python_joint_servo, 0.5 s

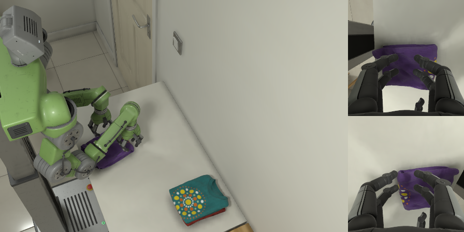R joints -24 -28 54 84 120 149 -45, 366 -63 93, -5 0 -100, -99 -15 5, 34, tips 18 -25 146, 18 25 147, -18 25 146, -18 -25 146. L joints -31 -44 53 101 119 153 -23, 266 70 98, -9 -1 -100, 98 16 -9, 33, tips 18 24 147, 18 -24 146, -18 -24 147, -18 25 147. Torso joints 750. Base. Camera 62 -1042 1658, 29 53 -79, 90 -43 5
right.servo_j([-0.425, -0.482, 0.942, 1.465, 2.101, 2.597, -0.782])
right.gripper.move(0.034)
right.move_thumb(0.018, -0.025, 0.146)
right.move_index(0.018, 0.025, 0.147)
right.move_middle(-0.018, 0.025, 0.146)
right.move_ring(-0.018, -0.025, 0.146)
left.servo_j([-0.547, -0.775, 0.933, 1.771, 2.077, 2.669, -0.397])
left.gripper.move(0.033)
left.move_thumb(0.018, 0.024, 0.147)
left.move_index(0.018, -0.024, 0.146)
left.move_middle(-0.018, -0.024, 0.147)
left.move_ring(-0.018, 0.025, 0.147)
torso.move(0.750)
base.move(0.000, 0.000, 0.000)

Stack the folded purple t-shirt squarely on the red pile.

right.servo_j([-0.499, -0.347, 0.874, 1.354, 2.101, 2.602, -0.797])
right.move_index(0.018, 0.024, 0.146)
right.move_ring(-0.018, -0.026, 0.146)
left.servo_j([-0.368, -0.578, 0.958, 1.496, 2.163, 2.571, -0.410])
left.gripper.move(0.034)
left.move_thumb(0.018, 0.025, 0.147)
left.move_index(0.018, -0.025, 0.147)
left.move_middle(-0.018, -0.025, 0.147)
left.move_ring(-0.018, 0.026, 0.147)
torso.move(0.753)
